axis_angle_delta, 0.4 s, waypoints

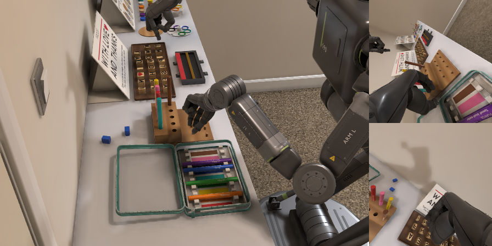R 563 -253 252, 0 0 -100, 100 5 0, 0, tips 21 44 80, 18 47 124, 6 44 75, -10 40 67, -22 39 60. L 474 47 99, 42 3 -91, -7 100 0, 20, tips 15 -29 124, 24 -64 126, 7 -64 125, -10 -40 65, -22 -40 59. Base. Camera 573 1014 851, -6 -79 -61, -100 8 -1

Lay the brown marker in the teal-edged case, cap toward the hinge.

right position: 0.0 0.1 0.0; rotation: -0.05 -1.00 0.06 0.8; thumb: 0.1 0.1 0.0; index: 0.0 0.1 0.0; middle: 0.0 0.0 0.0; ring: 0.0 0.0 0.1; little: 0.0 0.0 0.1
left position: 0.5 -9.8 2.7; rotation: 0.07 -1.00 -0.03 27.9; gripper: 2.0; thumb: 0.0 0.0 0.0; index: 0.0 0.0 -0.1; middle: 0.0 0.0 0.0; ring: 0.0 0.0 0.1; little: 0.1 0.0 -0.1
base: 0.0 0.0 0.0
